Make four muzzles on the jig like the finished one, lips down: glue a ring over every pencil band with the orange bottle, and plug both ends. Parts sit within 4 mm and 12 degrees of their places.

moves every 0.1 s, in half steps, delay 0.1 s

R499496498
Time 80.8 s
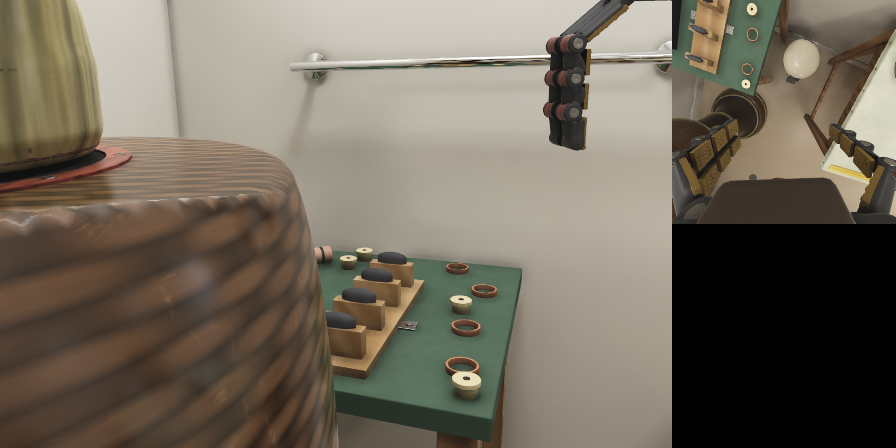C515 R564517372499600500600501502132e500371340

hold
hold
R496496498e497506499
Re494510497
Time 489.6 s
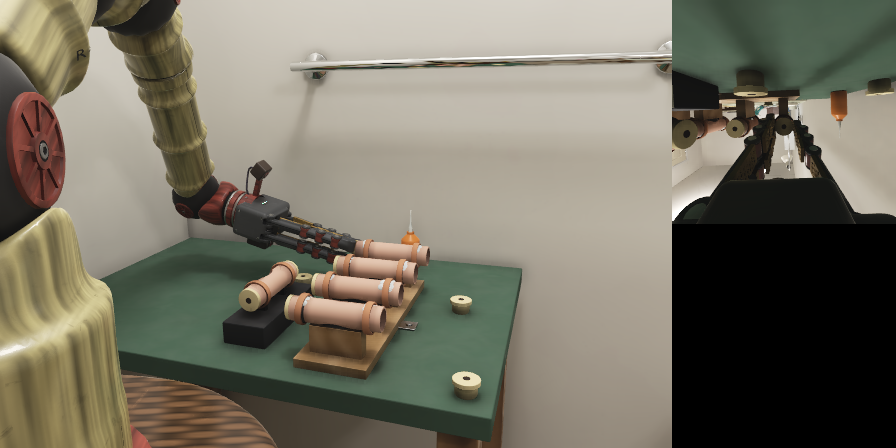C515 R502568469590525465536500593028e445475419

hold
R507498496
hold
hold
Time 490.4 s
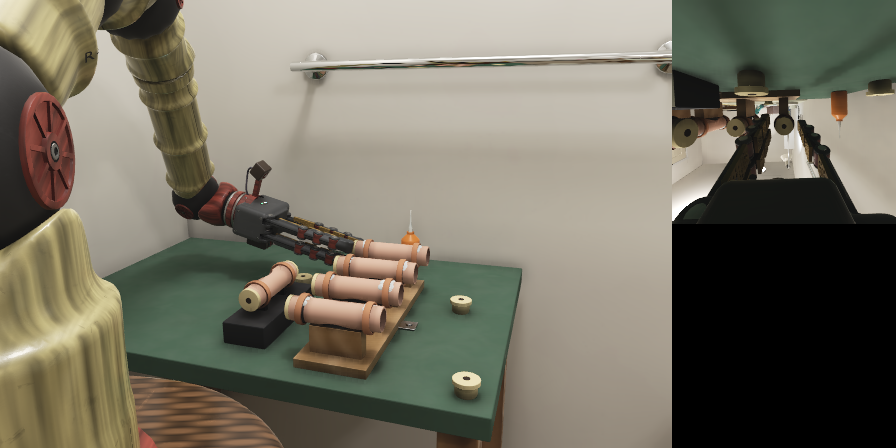C515 R501567470590524464536501593044e444476420

R479452508507508512500
R487430505510516522500
R498416501514522529500
R509402499517526534500
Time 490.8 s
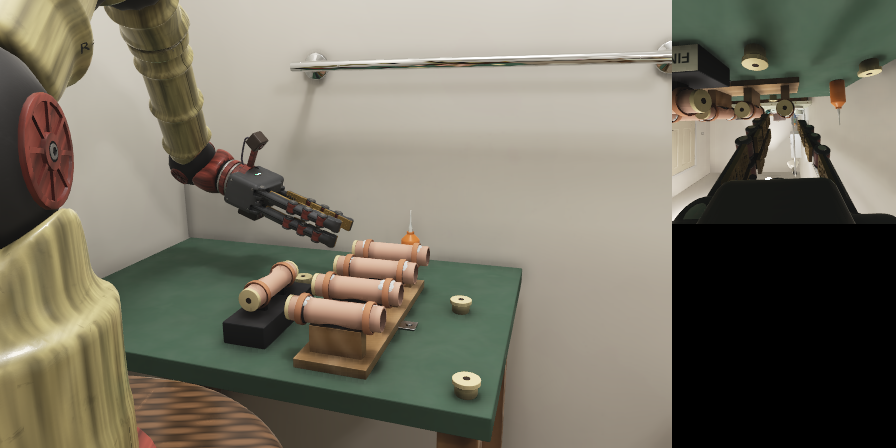C515 R497557471584536459544500590044e444468418

R513402495520528535500
R522408490523530535500
R531420482525530534500
R549440469526530533500
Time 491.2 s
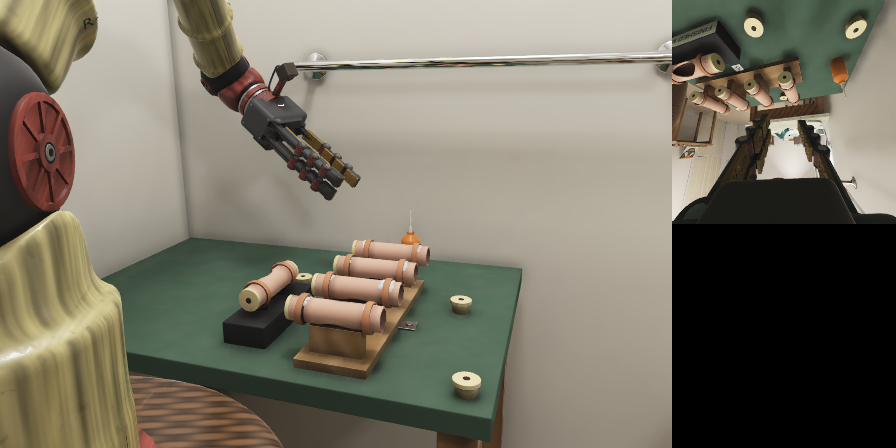C515 R500538470563561452560500580044e452451410

R564458458528530532500
R576476448530530531500
R582488443532528530500
R583502440534530526500
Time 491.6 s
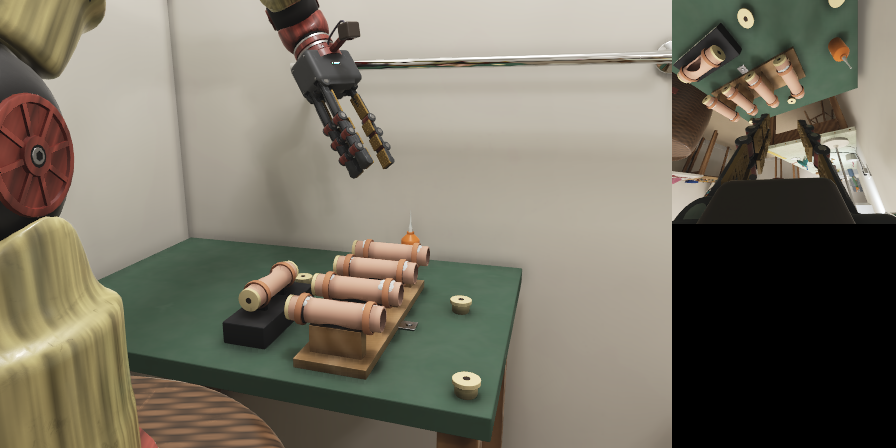C515 R514531462537582456576500565044e466436398

R578514443536530525500
R569536448539532523500
R560556451544532523500
R550576455544534520500
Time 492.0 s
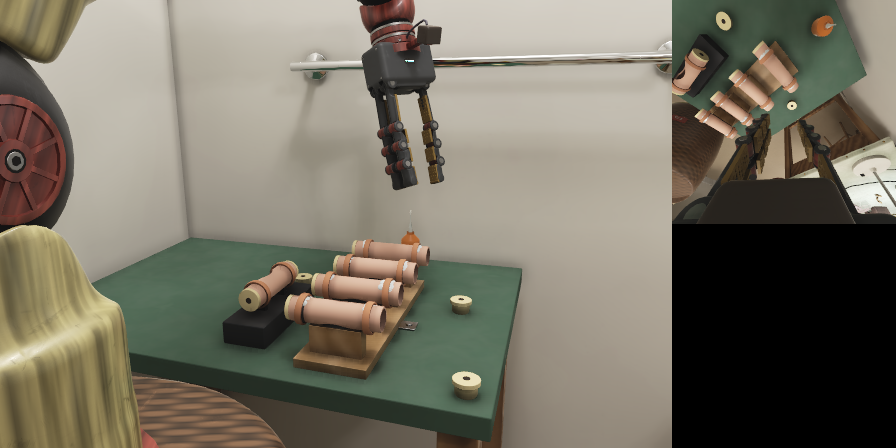C515 R529537451513596474588500547044e479427383

R545588458546534519500
R540598461546532515500
R537594464544530511500
R528582472536524507500
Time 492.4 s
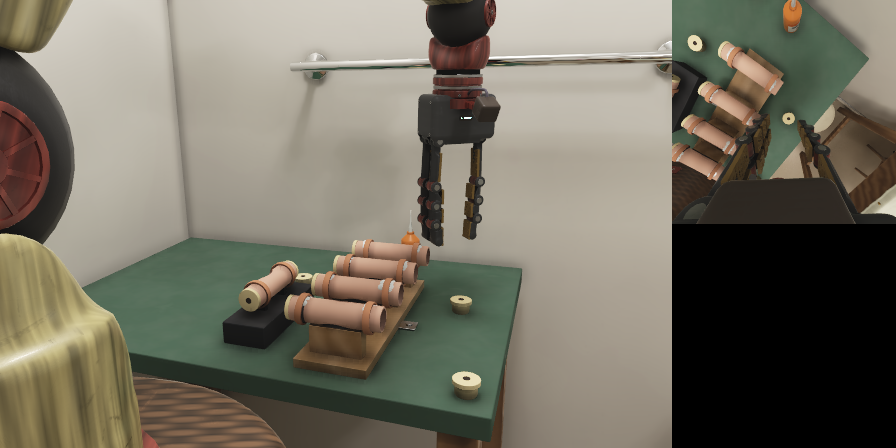C515 R539556443498600505597501525044e489425372

R518568480525516504500
R507546489514508501500
R499528494
hold
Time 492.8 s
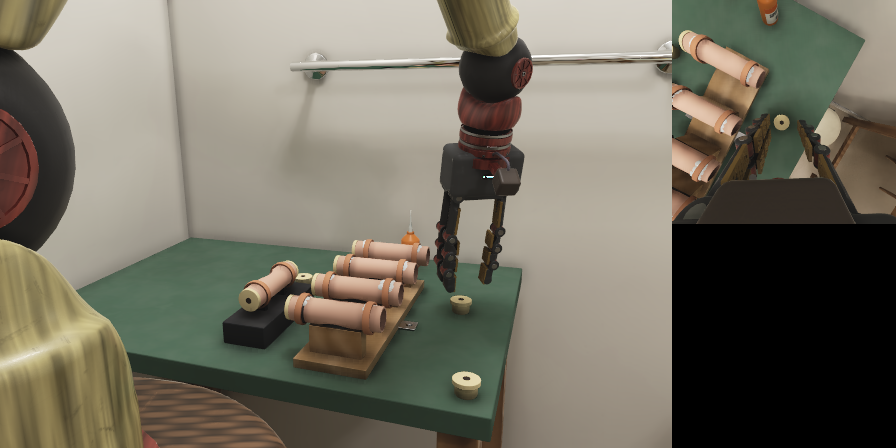C515 R543568440496598520599501515044e496428368

R496500498
hold
hold
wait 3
R495496499
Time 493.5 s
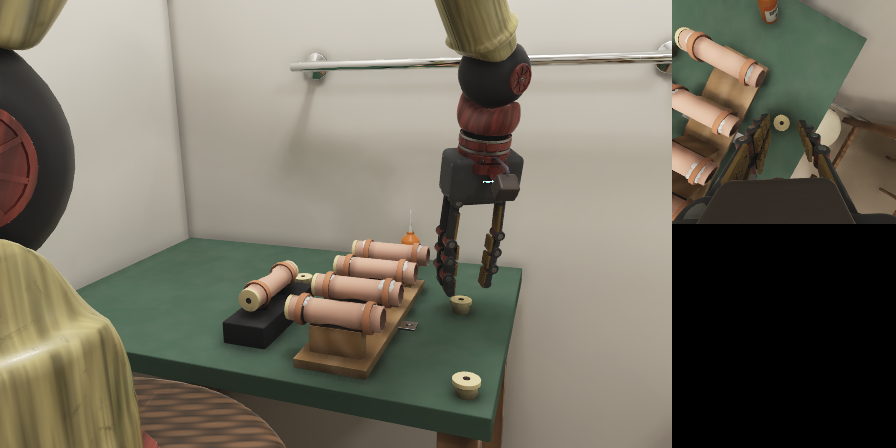C515 R543570440496598521599500515044e496428368

hold
hold
hold
R495502499
R491508501
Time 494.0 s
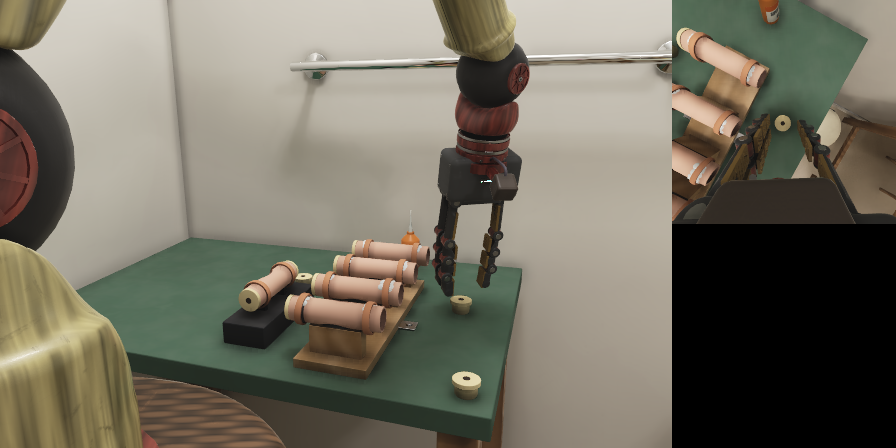C515 R542570440496598521599500515044e496428368

R491518501
R493520500
R495518499
R497510499500500500476
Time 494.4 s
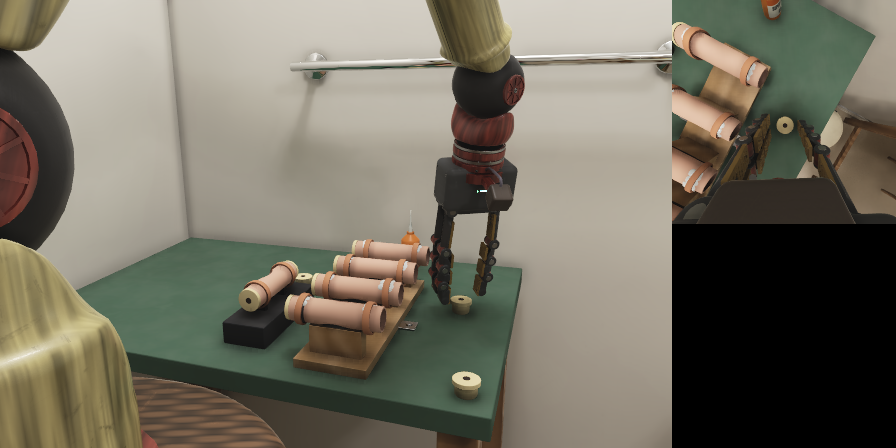C515 R541573440496598521599501515044e496430370

hold
R499498498
hold
hold
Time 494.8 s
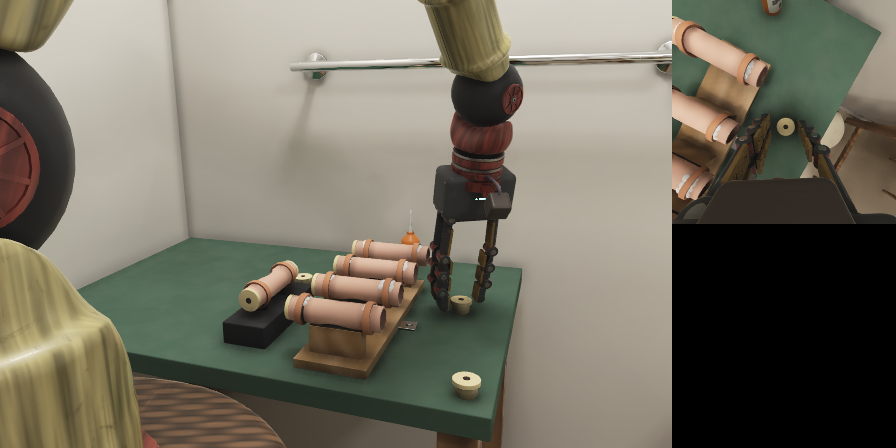C515 R541575440496598521599501515044e497431371

hold
hold
hold
hold
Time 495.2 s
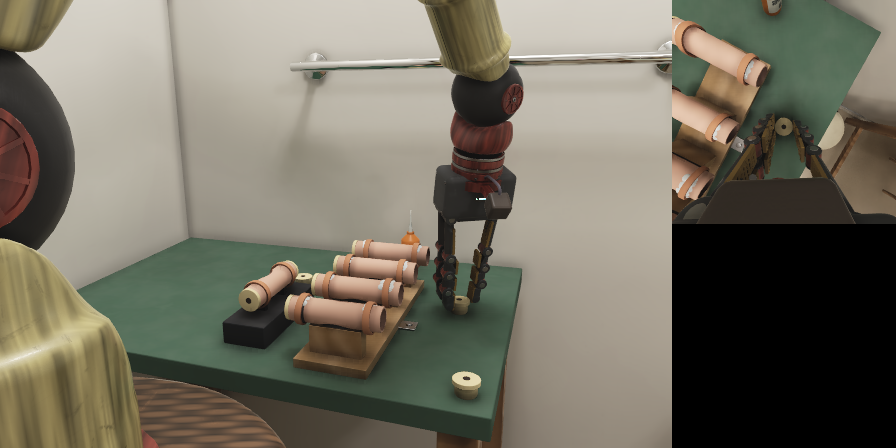C515 R541575440496598521599501515028e497431371

hold
R499498498500500500490
hold
hold
hold
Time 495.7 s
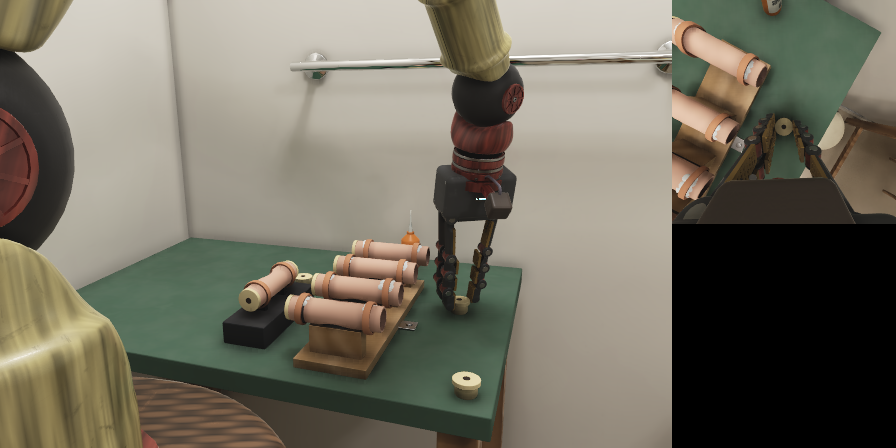C515 R541575440496598520599501515028e497431371

hold
hold
R497496499
R497488499
R499476498499504498500
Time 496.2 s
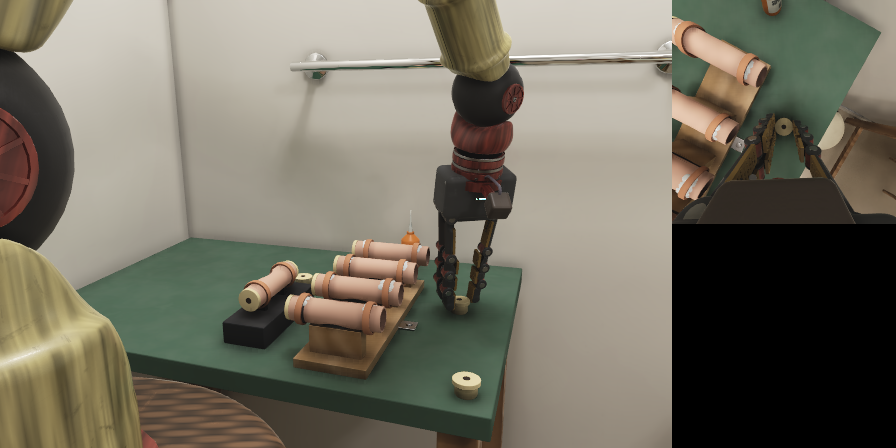C515 R541575440496598520599501515027e497431371

R499454498494512497500
R499438498486524499500
R498436501475542501500
R500448504470556504500
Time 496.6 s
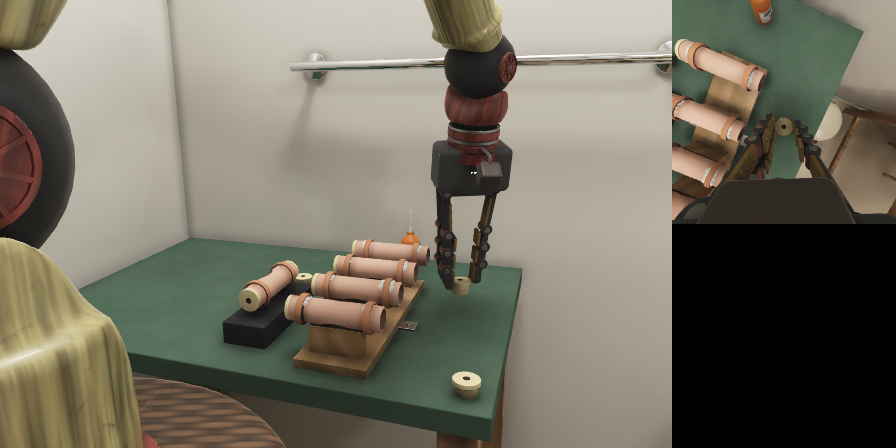C515 R541566440499599514600501503027e494427369

R500468507466566506500
R498484508467572510500
R498494508469574514500
R499496505471574517500
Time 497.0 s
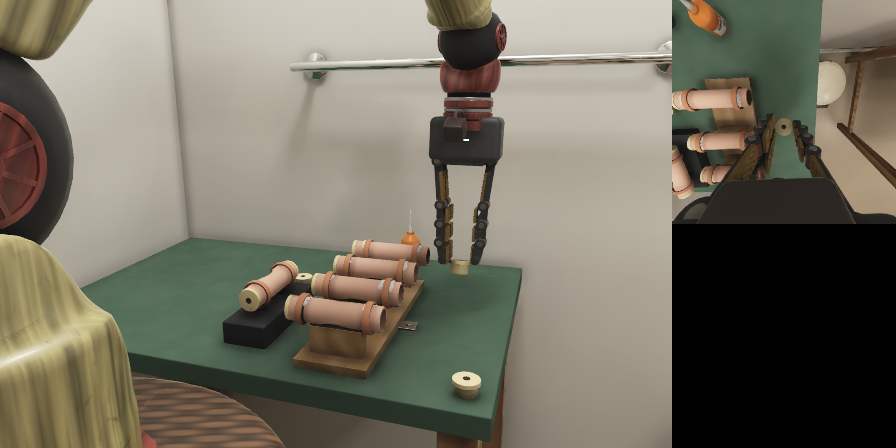C515 R541561442497600495593501463027e494430376

R499496503475574521500
R498498504479574524500
R498498504483574526500
R499500503485572530500
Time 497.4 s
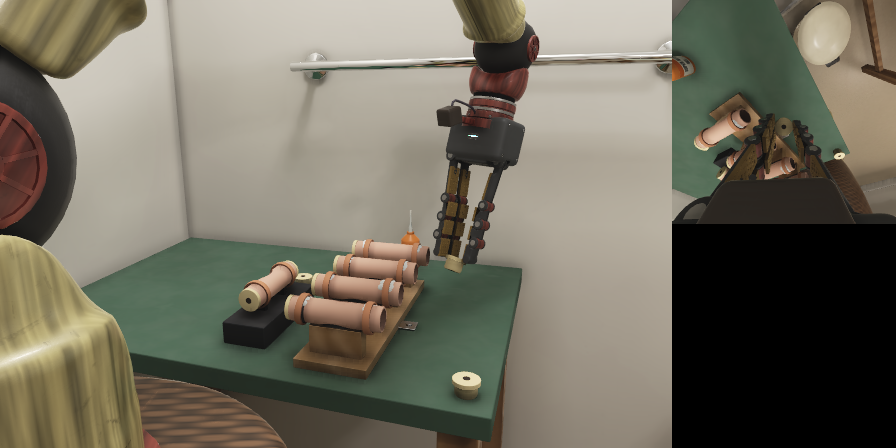C515 R541561444473595483556501417027e502440383

R505502504487568538500
R511504507488562547500
R516508511491554556500
R518510515498550564500
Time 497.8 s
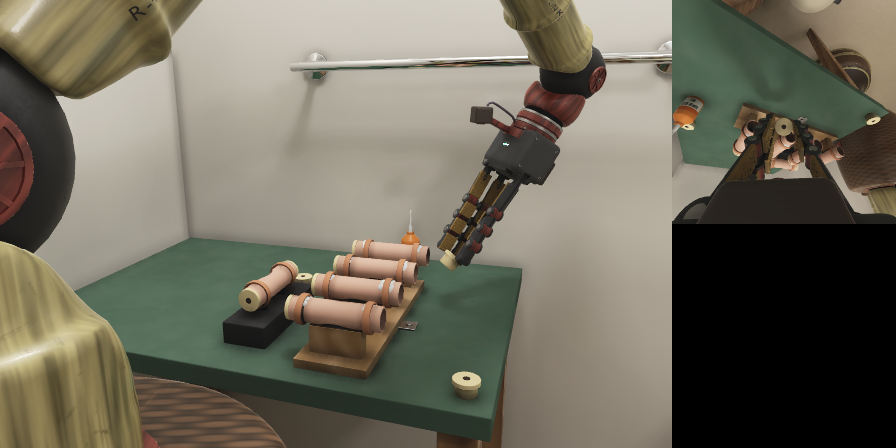C515 R542561445447584491518500402027e516452384

R520512514504546567500
R520510514509546567500
R511512515513542562500
R502512515514538556500
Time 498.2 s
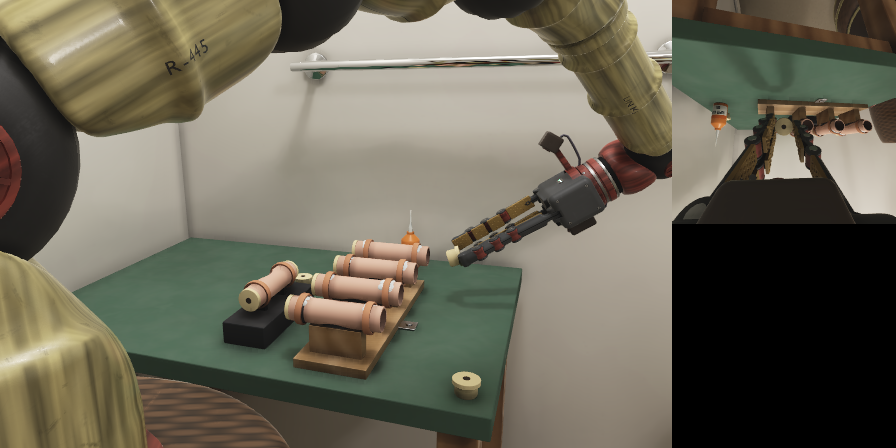C515 R547564449414548517481500402027e533475381

R487514514513528541500
R479512515511520526500
R475506512507510512500
R479504508
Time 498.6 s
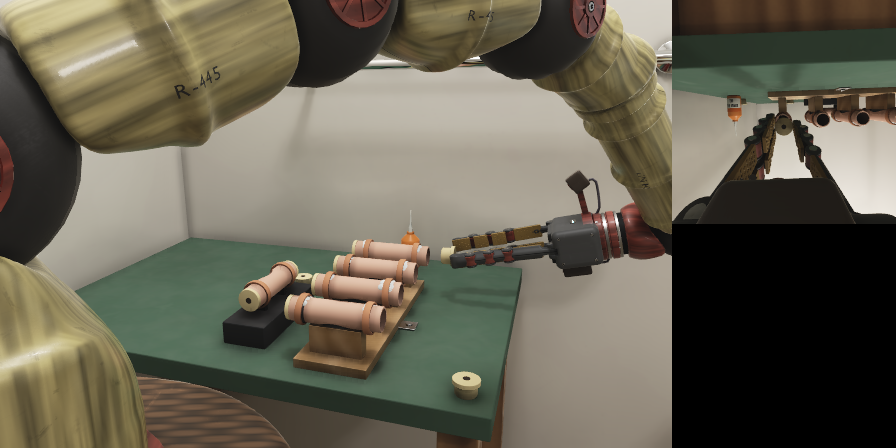C515 R545567452409522536463500407027e539488378

R488500503
hold
hold
hold
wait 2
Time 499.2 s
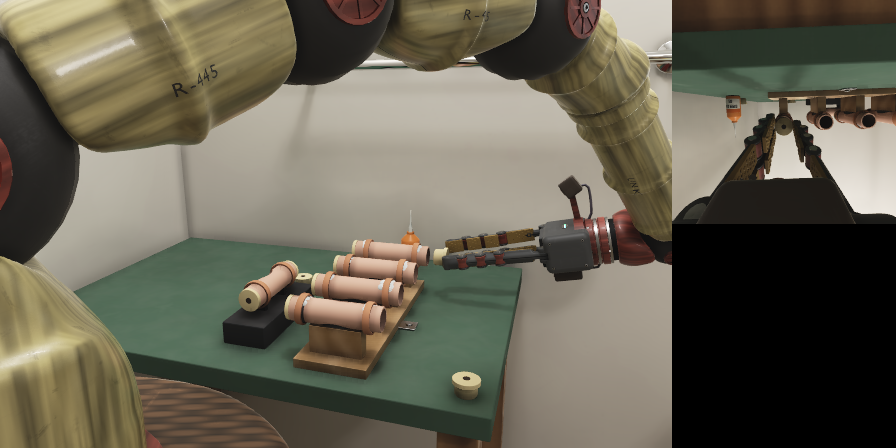C515 R543568453409521536463500407027e539488379

R497496499498500497500
R495494499499500494500
R489494502499500494500
R488496503
R488496503
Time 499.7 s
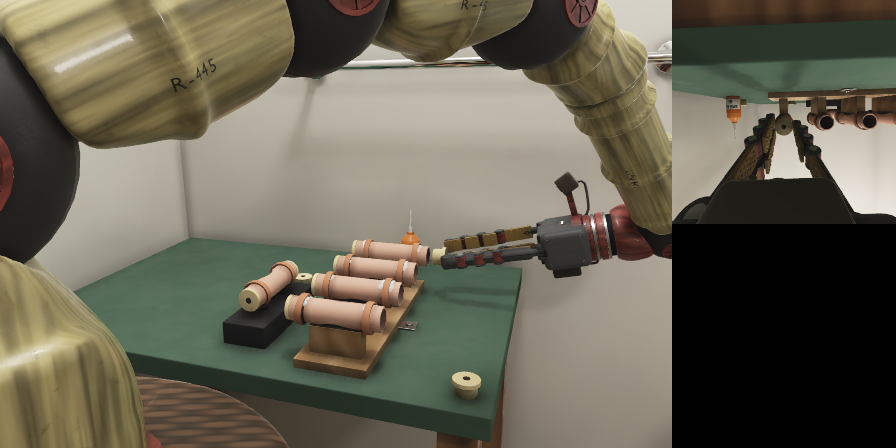C515 R542567454410524536463501407027e538486379

R489496502
R488496500
R488496500
R493496500
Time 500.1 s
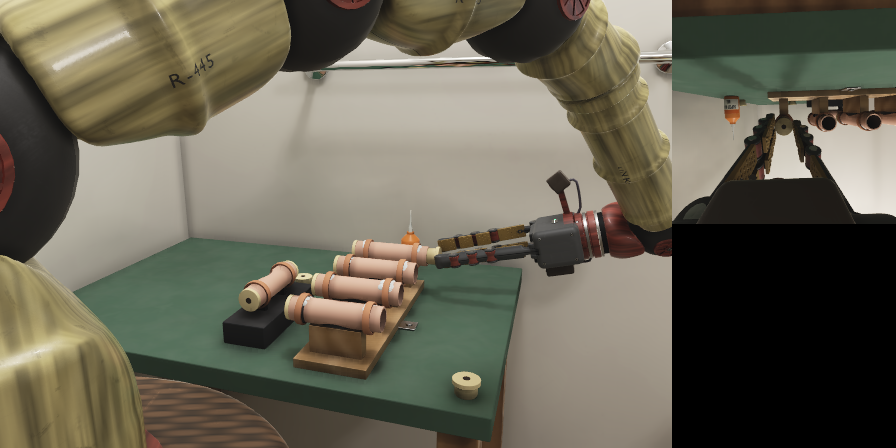C515 R540568454410525536463500407027e537485380

hold
hold
R488496503
R480496505
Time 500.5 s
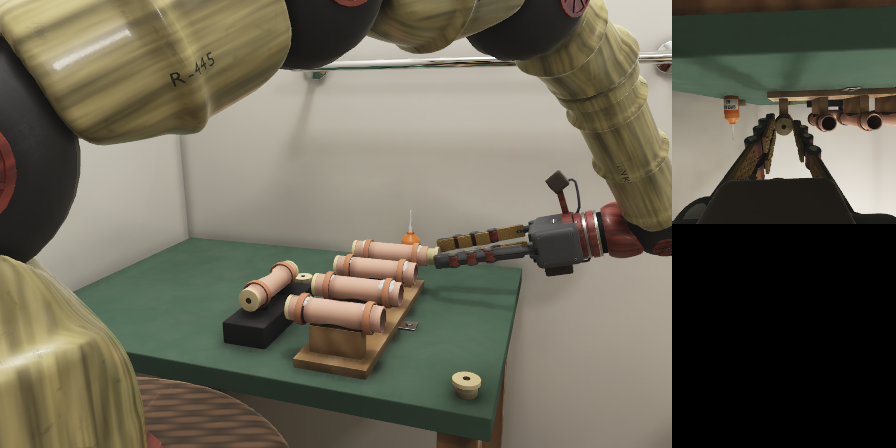C515 R540567454410525536463500407027e537484380

R472498507
R464498510
R459500513
R460500512
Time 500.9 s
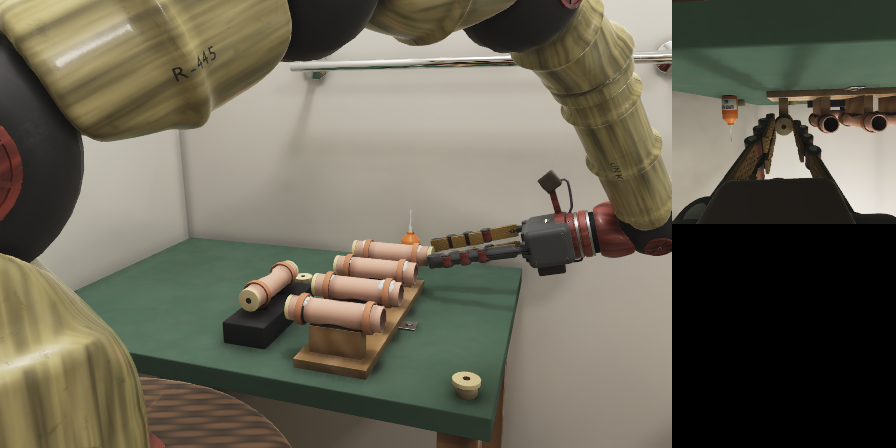C515 R538568455410525537462501407028e535482380

R465500511
hold
hold
R481498504
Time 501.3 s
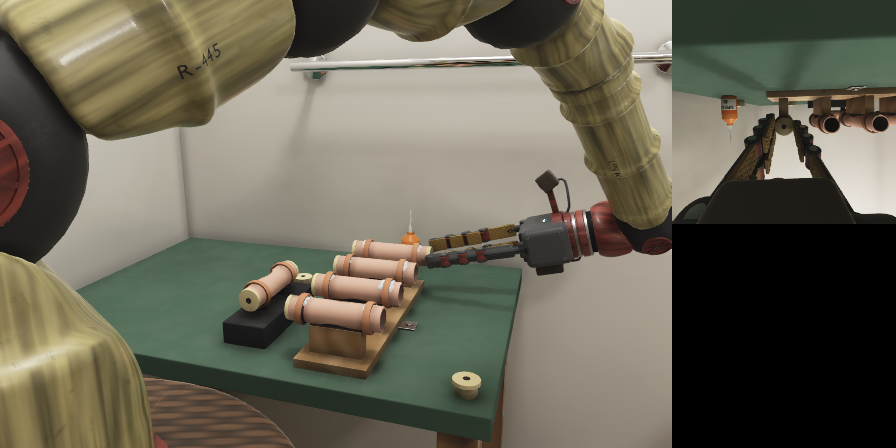C515 R538568455410525537462501407027e535482381

R493496500501498502516
R495496499
R493496500
hold
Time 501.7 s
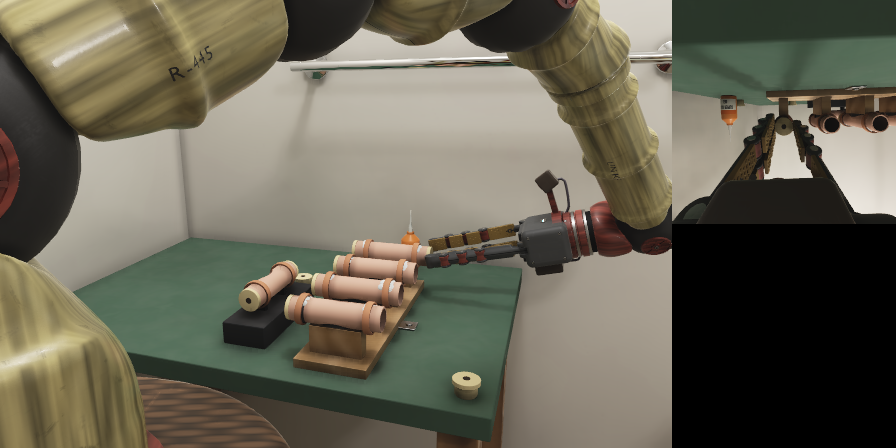C515 R537568456410525536463501407031e535482381

hold
hold
R502496496
R506492494
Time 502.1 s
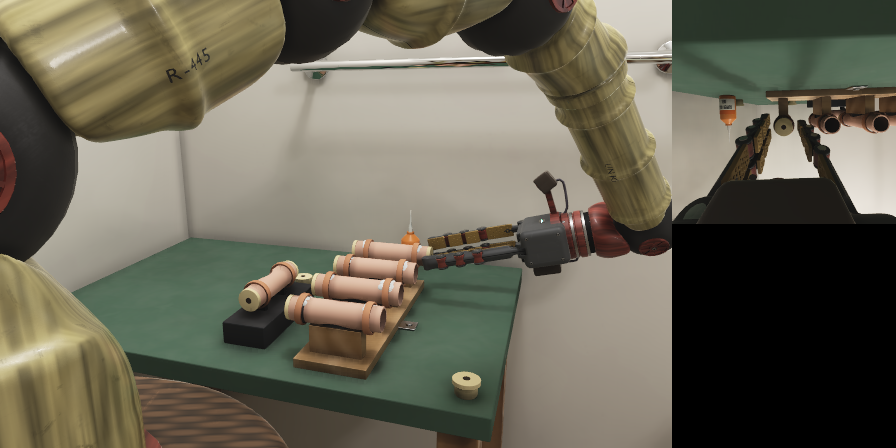C515 R537568456410525536463501407044e535483381

R512486493499500498500
R517470490496500493500
R517456490495500487500
R507438491491500477500
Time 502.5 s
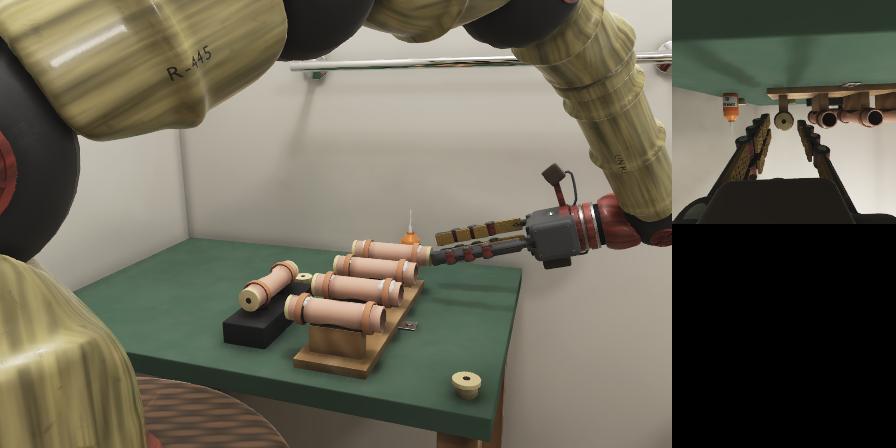C515 R540564455411528535463500407044e536482380

R492432498488500468500
R469434507486500460500
R449448511485500458500
R431466517482500457500
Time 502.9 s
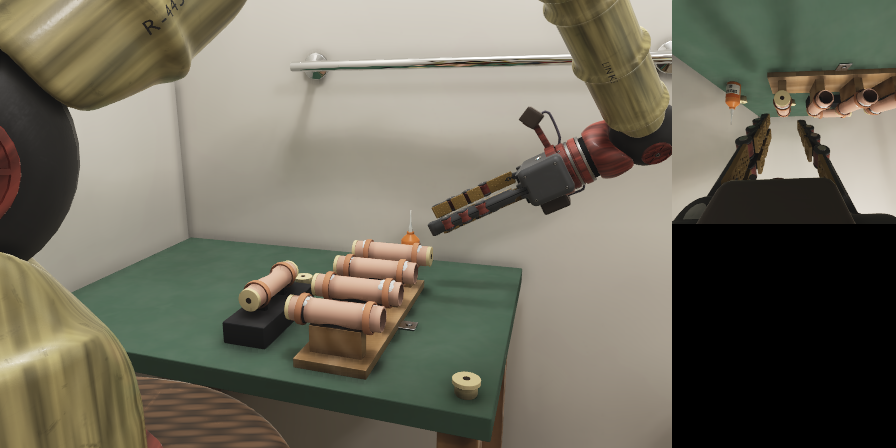C515 R537552455420550533463501407044e528460377

R422480520482498457500
R415486522482498457500
R415488522482500457500
R414490520484500456500
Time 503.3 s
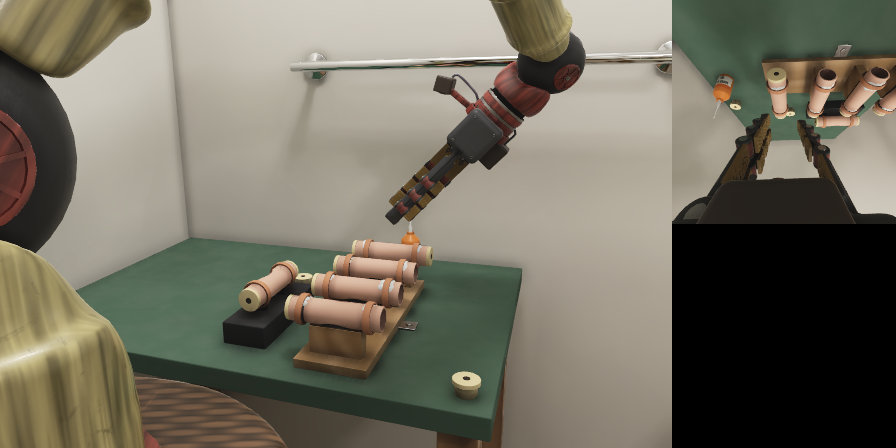C515 R521549459439575524463500407044e508439377

R413494521484500456500
R415504522483500455500
R420516521481500456500
R423532519482500457500
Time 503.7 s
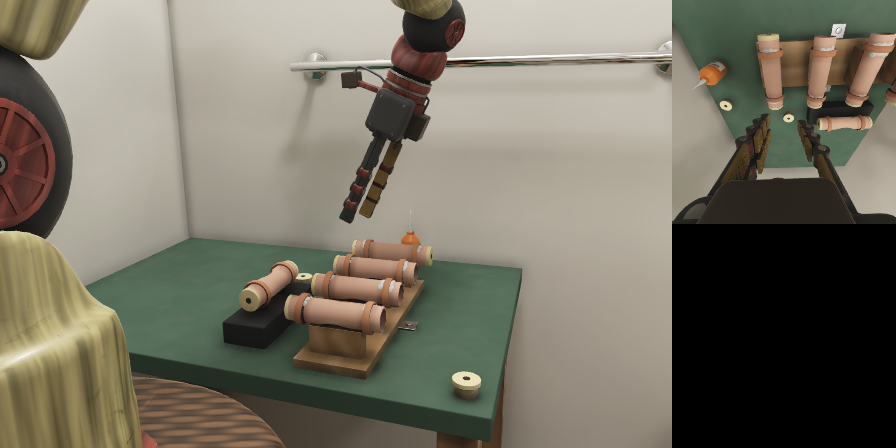C515 R504550464466593514463501407044e488427378

R428544519484500456500
R433552516485500458500
R439554515485500462500
R452552509487500470500
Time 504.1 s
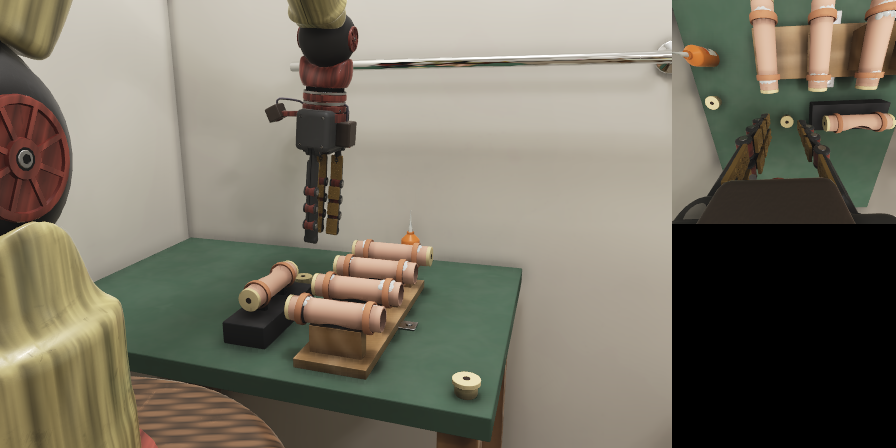C515 R490560468495600502463500407044e472426384

R467544508492500479500
R485532502497500488500
R495518499
R500508496
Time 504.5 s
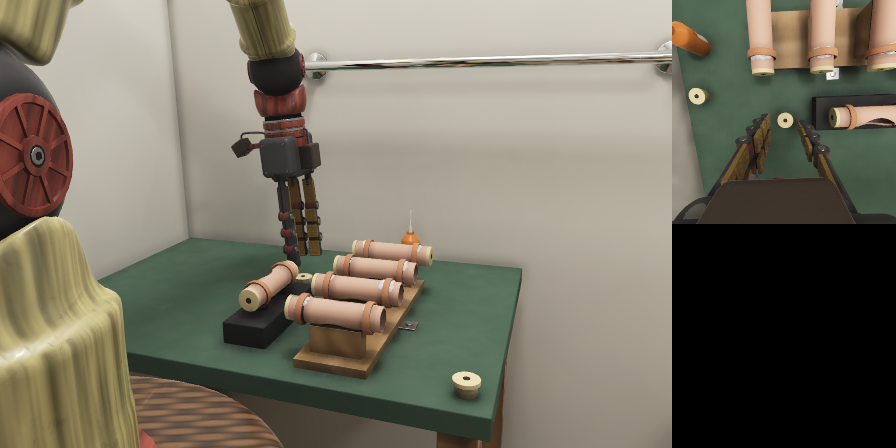C515 R484569470509600497463500407044e464431392

hold
hold
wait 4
R502496499
hold
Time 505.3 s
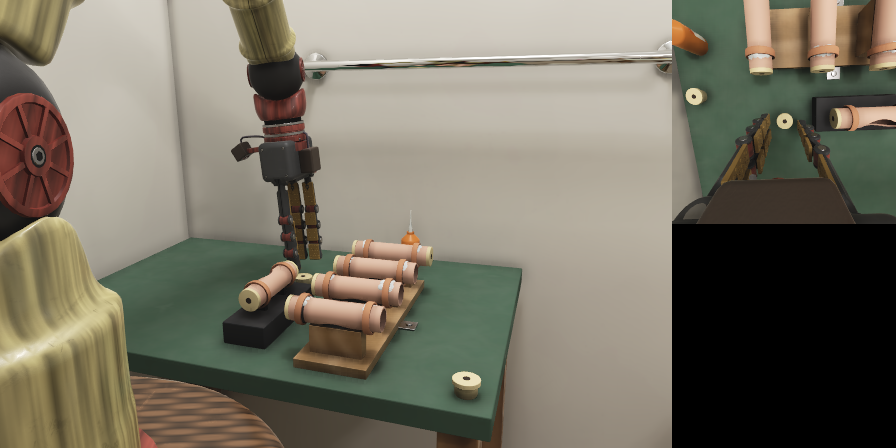C515 R484570469509600497463501407044e464432392

hold
R501496497
hold
R501498497
R500504496
R501512495
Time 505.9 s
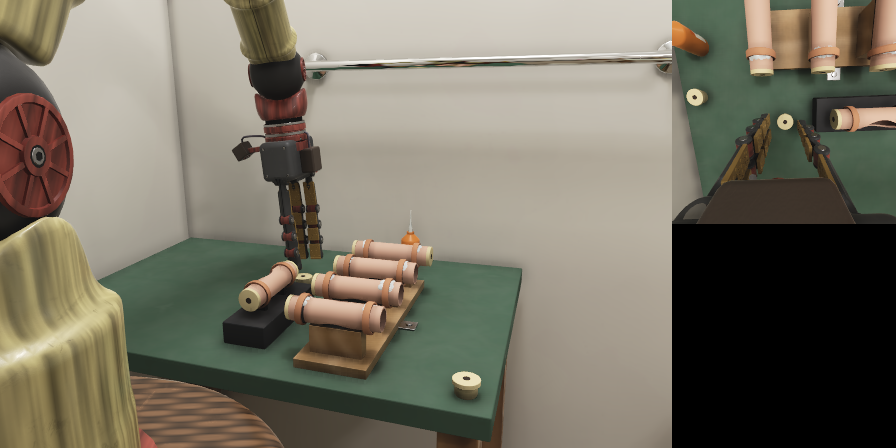C515 R484570469509600497463501407044e464432392

R501518495
R501520497
R499516498
R499510498500500500476
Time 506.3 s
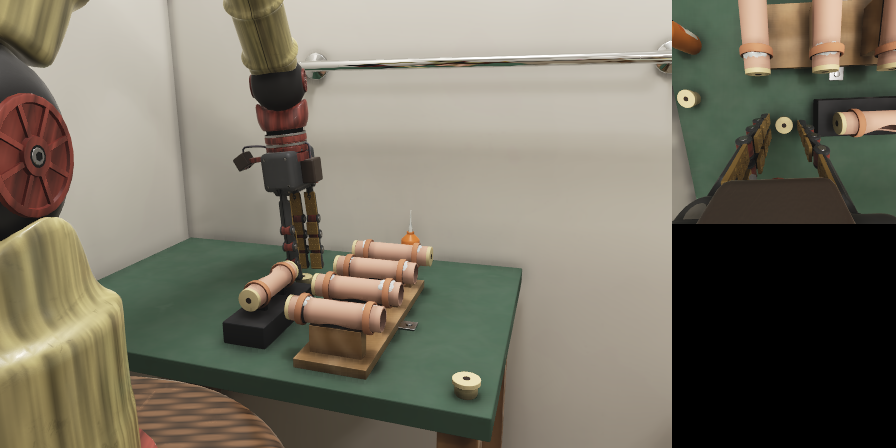C515 R484574469509600497463500407044e465434394

R499504498
hold
R501498497
hold
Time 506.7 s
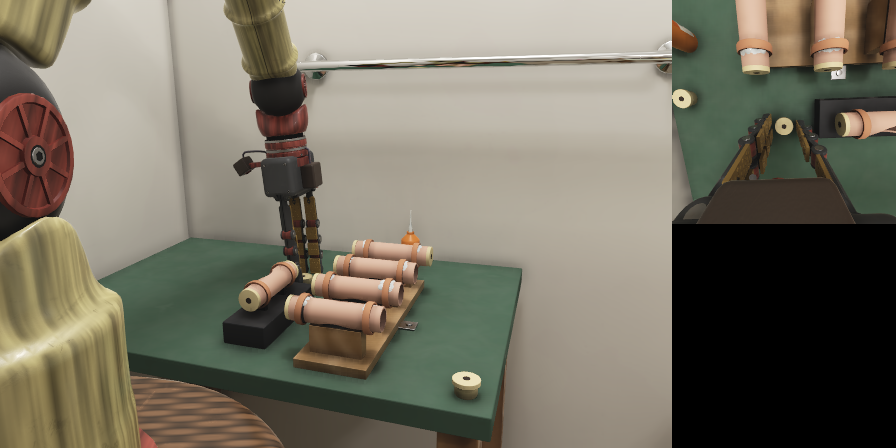C515 R484575469509600497463500407038e465435394

hold
hold
hold
hold
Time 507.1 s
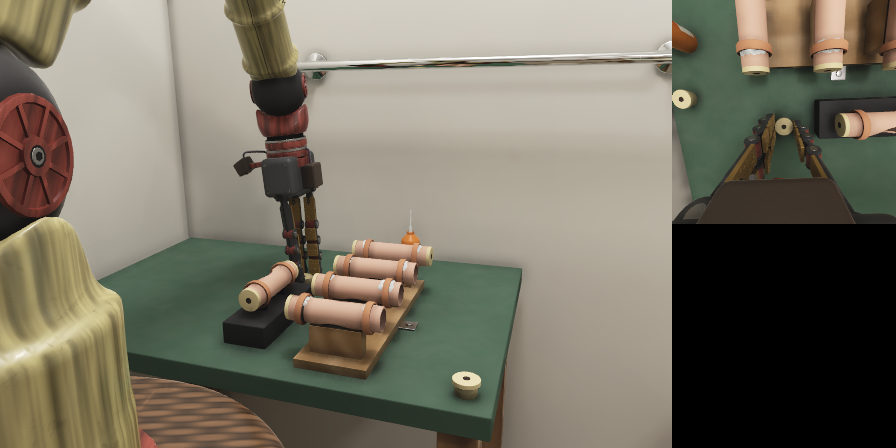C515 R484575469509600497463500407028e465435394

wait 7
R499496498
R499488498
R502478496501500502500
R511460491503500510500
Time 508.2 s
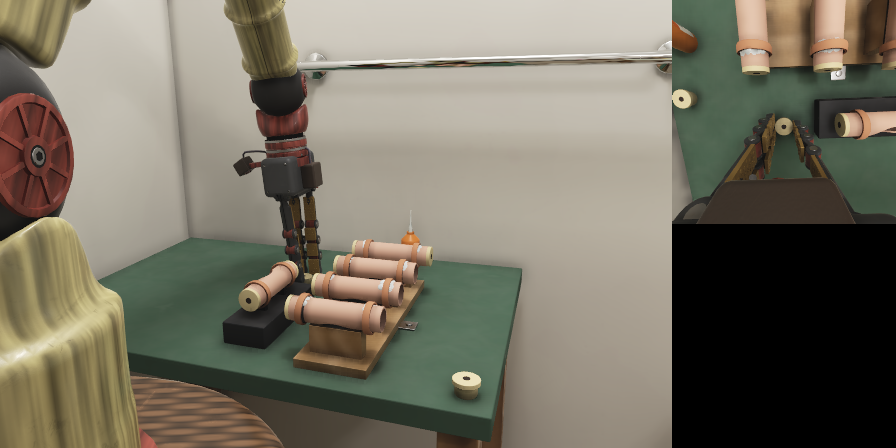C515 R484575469509600497463500407028e465435394

R521446485507500517500
R534432478512500528500
R545430469514500536500
R553428464516500544500
